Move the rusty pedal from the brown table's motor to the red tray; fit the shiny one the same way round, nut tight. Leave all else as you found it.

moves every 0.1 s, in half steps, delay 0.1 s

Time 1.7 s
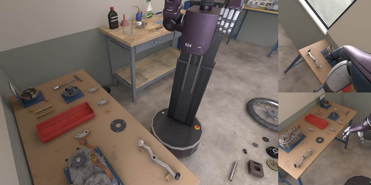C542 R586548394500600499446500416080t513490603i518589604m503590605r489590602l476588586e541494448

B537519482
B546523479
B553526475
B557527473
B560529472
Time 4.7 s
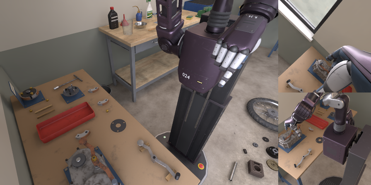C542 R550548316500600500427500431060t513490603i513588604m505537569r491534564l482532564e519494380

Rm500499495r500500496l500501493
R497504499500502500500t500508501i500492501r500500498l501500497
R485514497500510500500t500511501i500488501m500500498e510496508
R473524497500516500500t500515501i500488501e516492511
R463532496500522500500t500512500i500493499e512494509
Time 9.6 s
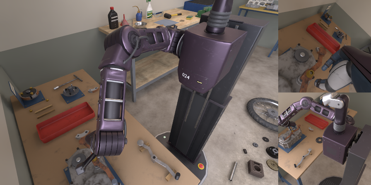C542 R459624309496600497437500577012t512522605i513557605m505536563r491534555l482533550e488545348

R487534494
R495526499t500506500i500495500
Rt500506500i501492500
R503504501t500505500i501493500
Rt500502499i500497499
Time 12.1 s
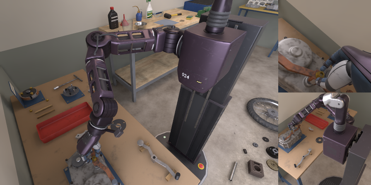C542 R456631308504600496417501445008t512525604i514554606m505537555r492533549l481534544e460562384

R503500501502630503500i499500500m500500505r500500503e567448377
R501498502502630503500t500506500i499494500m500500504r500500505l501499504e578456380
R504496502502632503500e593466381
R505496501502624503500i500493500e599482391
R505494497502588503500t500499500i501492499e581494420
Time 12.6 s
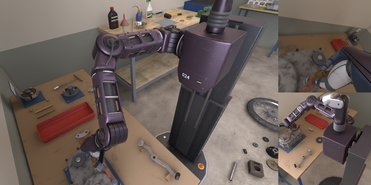C542 R456632308499600495411501545006t513526605i513553606m505536562r492533555l482533550e475554358

R504494495501548502500t500499500i501492500
Rt500503499i501494498e519502484
R503498501500498500500t501510498i502488496m500500498r500501498l500500499
R503498501501454502500t501511497i502488495m500500497r500500497l500500498e483476519
R503498501501410502500t501511497i502486495e451468554
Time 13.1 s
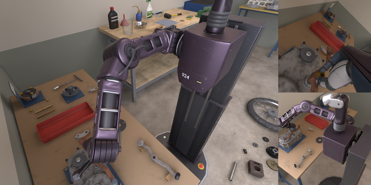C542 R456632308497600497436501577003t512527604i513549606m505537562r492534555l482533550e486553347

R503498501500380500500t501512496i503485494m500500497r500500498l501500498e423478587
R502496499497374499500t501513496i503484494m500500497r500500498l501500498e419492599
R501498497497372499500t499514495i503483493r500500498e420508609
R502498496497372499500i502484494m500500497r500500498l500500498e422534620
R502496499498372501500t500515495i503483493r500500498l500500498e432544621
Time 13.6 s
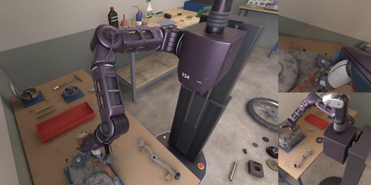C542 R456632308501600495400500499002t514528604i514549606m505537557r492534552l483533547e471549365

R502496499498374501500m500500498r500500498e449538611
R502498499498382501500m500500498r500500498l500500498
R502498499500388500500t503515495m500500498r500501498
R502496499500414500500
R501496497497448499500t506514495m500501499
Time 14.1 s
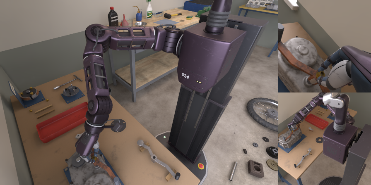C542 R456632308505600498448501415001t510529604i518548606m505537554r492534549l482533544e460554387

R503498498497498499500t502507498i498492497e494520513
R504498500500548500500t499500500i500501500m500500501r500499501e489552520
R503498501500586500500t499499500i500503500
R503498501501610502500t501496500i502504500
R502498499499622503500t502494500i499507500m500499503r500500502l500500501e517516434
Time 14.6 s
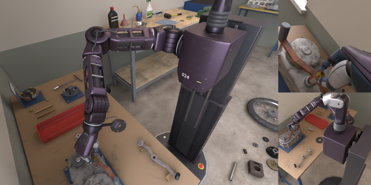C542 R456632308505600498443501418003t509527604i518549606m505537554r492534549l482533544e459559389

R504498500501628502500t503494500i497507500m500500505r500500502l500500503e534486404
R504498500501628502500t503498500i496504499m500500505r500501504e552460384
R503500501502630503500t502500500m500500505r500500503e571450375
R503496501502632503500t501506500i497496499m500500504r500500504l500500504e580462379
R503496501502630503500i498497500e588478388
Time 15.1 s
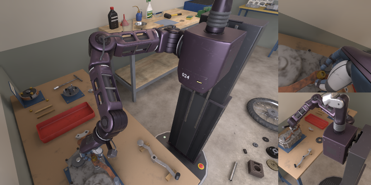C542 R456632308502600495400502505012t512522604i515556605m505537560r492534552l482533547e468555368

R504496502502622503500t500505500e593492394
R503494498502588503500t500504500i500497500e577498425
R504492495499548503500t500499500i500496500
R502494499501518502500i500496500e520502483
R502498503t500503499i500497499
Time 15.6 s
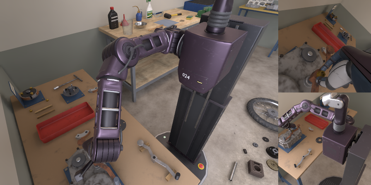C542 R456631307497600496435501576004t512528604i513553606m505537562r492533555l482533550e485553348

Rt501509497i501492497m500500498r500501499l500500499
Rt501511497i501492497m500500497r500500497l501500498
Rt501506498i501495498
R503498501500476500500m500500497r500500498l501500498e487488514
R502498503500432500500m500500497r500500498l500500498e464472537
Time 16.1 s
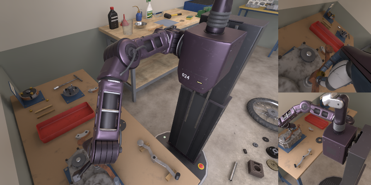C542 R456631308496600497437500577003t513529604i513551605m506537560r492534553l482533548e486553347

R501498502500392500500t500505499r500500498l500500498e438468569
R501498502500376500500t500507498i501494498m500500497r500500498l500500498e423484589
R500498500497374499500t500508498i501493498r499500498l500500498e417504604
R502500499497372499500t499509497i501491497m500500498r499500498e416526618
R502498499497372499500t499511497i501490497m500500498r500501498l500501498e426538622
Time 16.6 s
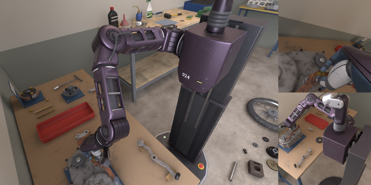C542 R456631308500600496400500510002t514529604i513550604m506537556r492534550l482533546e473548363

R500498500498372501500t500512496i502489496m500500498e439540621
R500498500498376501500t500513496i502488496r500501499e459526600
R500498500500384500500i502489496m500501498r500501499l500501499
R500498500500398500500
R499498498497430499500
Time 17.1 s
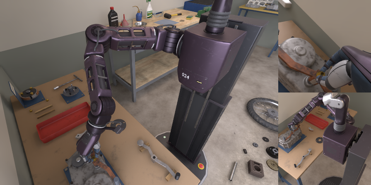C542 R456631308504600498439501420001t513529604i513550604m506537553r492535548l482534544e461554386

R499498498497470499500t499509497i501492497e497502511
R502500499500524500500t500503499i500498499e491536517
R502500499500566500500t500499500i500502500m500500501e490558511
R500498500498598501500t500497500i500503500
R500498500498616501500
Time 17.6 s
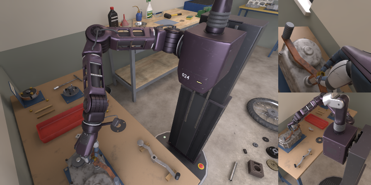C542 R456631308505600499450501414003t513528604i513551604m506538552r492535547l482535543e459558389

R503500498500624500500e526500418
R506502499501628502500i500499500e545466390
R504500500504628502500t501499500i500499500m500499501r500499501l500499501e564448372
R503498501504628502500t500498500i500501500m500499504r500498502l500500502e576452377
R503496501503628501500t500504500i500498501m499499509r500499508l501498507e582470387
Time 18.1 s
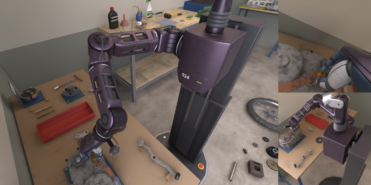C542 R456632308501600495400501495007t513526604i513553604m506538553r492535548l482535543e466556371

R504498502501630502500t499504500e593484390
R503496498501606502500e588494409
R504494495501566502500t499499500i500495500m500500502
R502494496500530500500t500502499i500498499e532502472
R503498501500510500500t501507498i501492497m500500499r500500499l500500499
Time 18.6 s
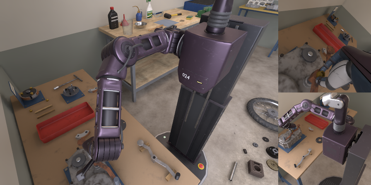C542 R456631308496600497434500575004t512527605i513552606m505537562r492534555l483533550e485553348

R503498501501478502500t501513496i502487495m500500497r500500497l500500498e494486510
R501498502501430502500t502515495i503485494e463472540
R501498502500392500500m500500497l501500498e434470573
R501498502499376498500m500500497r500500498l501500498e418488594
R500496500497372499500r500500498e419500603
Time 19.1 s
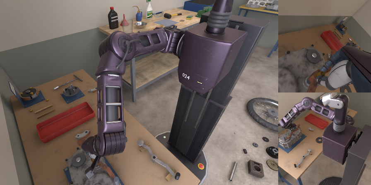C542 R456632308497600497413500549001t513529604i514550605m505537560r492534553l482533548e480549354

R501498497497374499500m500500497r500500498l500500498e422520613
R501496497497374499500e428538619
R501496497498372501500i501487495m500500497r499500498l500500498e440542619
R500496500498376501500
R502498499498384501500
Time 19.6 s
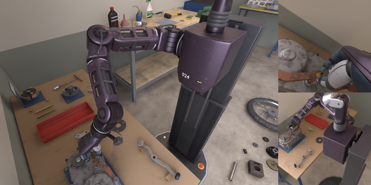C542 R456631308503600496414501449002t512529604i515549605m505537556r492534550l483533546e463554380

R502498499499400498500m500501498r500501498l500501499
R501496497497432499500e497490515
R501496497498470501500t501509497i501490497l500500499
R503498498500524500500t500503499i500497499m500499501r500499501l500499500e491536517
R503498501500568500500t500499500i500502500m500499501r500499501e492552510
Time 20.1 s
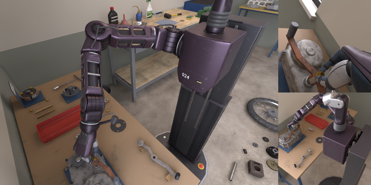C542 R456631308505600498466500406002t513529604i514549605m505538553r492534548l482534544e460553388

R500498500500600500500t500497500i500504500l500500501
R500498500499616503500t501497500
R503498498501624502500e526500418
R506500499501630502500t501499500e542474394
R504500500501630502500i500501500m500500502r500500501l501500501e561454379
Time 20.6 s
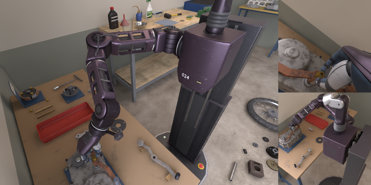C542 R456631308503600496411501454007t513525604i513553605m505537554r492533549l482533545e461560382

R504500502502630503500t500499500i500501500m500498503r500500502l500500501e576452377
R504498502502630503500t500504500i500496500m500500508r500500506l500500505e582470387
R504496502504630502500i500496500e595484389
R504494500501608502500i500496500e585496408
R504492495499568503500t500502500i500499500e562498440
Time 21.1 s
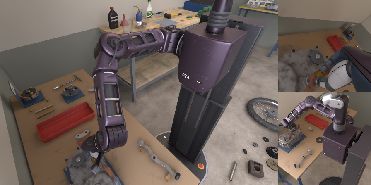C542 R456632308498600496416501554005t513526604i513552605m505536560r492533554l482533549e478553355

R503494498499532503500t501507498i501493498m500500499r500501500l501500500e532500472
Rt501511496i502487495m500500497r500500498l501500498
R501498502501478502500e492490510
R501498502502430499500t500504499i501493498m500500497r500500497e464474537
R501498502502392499500t500506498m500500497l500500498e436472570
